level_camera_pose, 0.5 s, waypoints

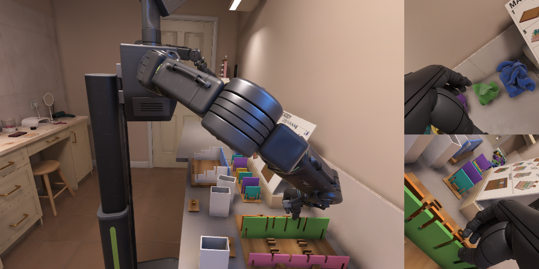R 293 398 496, 17 98 9, -6 -8 99, 13, tips 13 27 104, 20 52 105, 5 52 105, -9 34 55, -18 32 50. L 53 80 1221, 0 100 0, -97 0 -23, 81, tips 13 10 103, 18 -89 104, 3 -89 105, -11 -90 102, -24 -88 86. Base. Camera 497, 1 30 95, 100 -4 0
R573599374517598509494492599013t500500500i500500500m500500500r500500500l500500500 L513520555500600500403500477081t500500500i500500500m500500500r500500500l500500500 B500500500

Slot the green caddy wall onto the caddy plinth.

R573605374517598509495492600013
